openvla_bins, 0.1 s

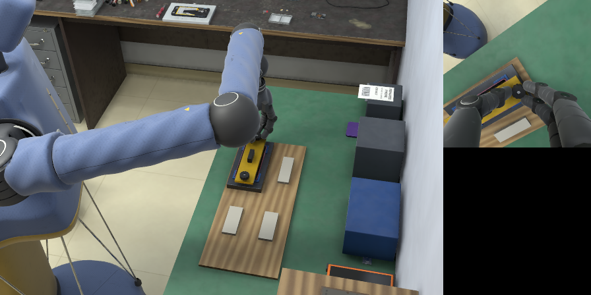R 110 -42 1890, 5 73 68, 77 -46 44, 18, tips 0 -21 176, 15 20 177, -15 19 177. Camera 2140, -5 -74 -68

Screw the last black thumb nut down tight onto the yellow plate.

128 128 128 129 151 150 5 128 128 128 128 128 128 128 128 128
